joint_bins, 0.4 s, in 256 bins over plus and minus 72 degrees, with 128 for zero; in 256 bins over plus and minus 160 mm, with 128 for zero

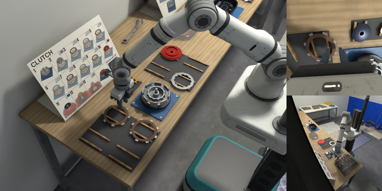R joints -36 51 87 -1 41 36, 570 363 42, 0 0 -100, 2 -100 0, 30. Torso joints 591. Base. Camera 43 1013 1118, 34 -53 -77, -83 -56 2

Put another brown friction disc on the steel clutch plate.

128 130 127 128 128 129 70 128 128 128 128
